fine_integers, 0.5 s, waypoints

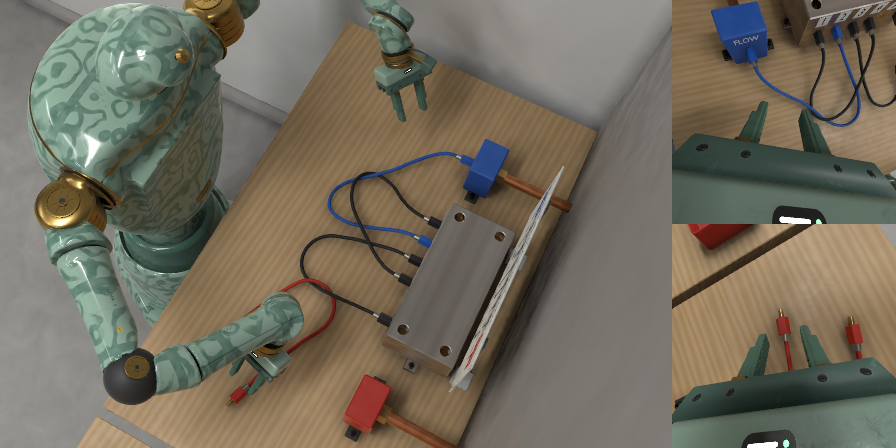R 441 -314 886, -15 -53 -84, -96 27 0, 44. L 484 346 991, 46 -27 -85, -50 -86 0, 44. Base. Camera 708 -504 2415, -16 35 -92, 88 47 2
44061,-31422,88566,15897,-21031,4726,4408,48410,34575,99077,27849,-7506,7985,4410,0,0,0

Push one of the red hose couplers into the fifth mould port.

43921,-33269,83948,15772,-21160,4584,4407,48412,34564,99071,27852,-7503,7984,4410,-9,3,1
